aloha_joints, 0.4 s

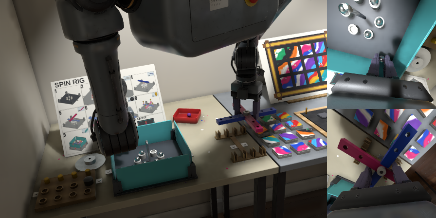R joints 55 77 -122 137 -38 -49 19, 127 -301 116, 0 0 -100, -95 -33 0, 57. L joints 2 -2 -21 89 -31 -92 34, 395 57 57, 0 0 -100, 33 95 0, 17. Torso joints 586. Base. Camera -540 500 645, 75 -51 -42, -60 -79 -11
[0.039, -0.036, -0.369, 1.555, -0.549, -1.607, 0.586, 0.18, 0.962, 1.336, -2.125, 2.387, -0.661, -0.847, 0.330, 0.61, 0.586, 0.000, 0.000, 0.000]

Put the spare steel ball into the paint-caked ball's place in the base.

[-0.031, 0.006, -0.571, 1.659, -0.256, -1.630, 1.017, 0.00, 0.963, 1.337, -2.124, 2.388, -0.662, -0.847, 0.331, 0.51, 0.586, 0.000, 0.000, 0.000]
